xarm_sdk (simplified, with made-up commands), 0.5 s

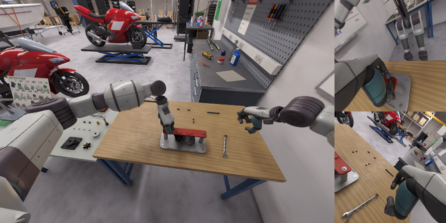R 593 -364 179, 0 -1 -100, 96 26 0, 13, tips 24 34 133, 26 82 136, 8 54 93. L 567 68 114, 1 -1 -100, 76 65 0, 5, tips 24 -40 133, 27 -77 136, 9 -54 92. Base. Camera 157 10 670, 71 9 -70, 12 -99 0
right.set_servo_cartesian([593.5, -364.5, 178.9, -179.8, 0.6, 105.3])
right.set_gripper_position(94)
right.move_thumb(23.8, 34.4, 133.1)
right.move_index(25.7, 81.7, 135.6)
right.move_middle(8.5, 54.2, 92.9)
left.set_servo_cartesian([566.6, 67.5, 114.0, 179.9, 1.1, 130.2])
left.set_gripper_position(38)
left.move_thumb(23.9, -39.9, 133.1)
left.move_index(26.6, -77.0, 135.5)
left.move_middle(8.5, -54.4, 92.4)
base.move(0.0, 0.0, 0.0)

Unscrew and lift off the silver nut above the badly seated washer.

right.set_servo_cartesian([593.2, -364.6, 179.0, -179.9, 0.5, 105.4])
right.set_gripper_position(97)
right.move_thumb(24.1, 34.1, 133.4)
right.move_index(26.2, 82.4, 135.4)
right.move_middle(8.2, 54.2, 92.6)
left.set_servo_cartesian([566.4, 67.8, 114.9, 179.9, 0.0, 123.2])
left.set_gripper_position(35)
left.move_thumb(24.7, -39.9, 133.1)
left.move_index(26.6, -76.0, 135.5)
left.move_middle(8.5, -53.9, 92.0)
base.move(-0.1, -0.1, 0.0)
